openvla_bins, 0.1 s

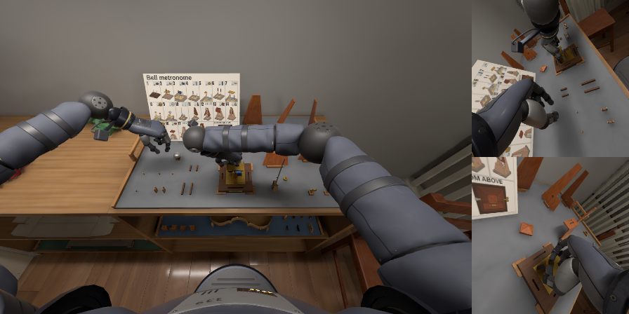R -25 27 643, -1 64 77, 88 -36 31, 3, tips 18 34 106, 19 59 107, 6 44 63, -10 42 56, -22 41 51. L -272 -26 601, 0 64 77, -96 20 -17, 7, tips 15 -31 124, 15 -63 125, 6 -44 74, -10 -40 66, -21 -39 60. Base. Head 0 50. Camera 1410, 0 -64 -77

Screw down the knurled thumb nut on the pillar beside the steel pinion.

128 128 128 127 141 143 7 128 126 129 128 130 129 128 128 128 128 128 128 128 128 128 128 128 128 128 128 128 18 128 128 128 128 128 128 128 128 128 128 128 128 128 128 128 128 128 128 128 128
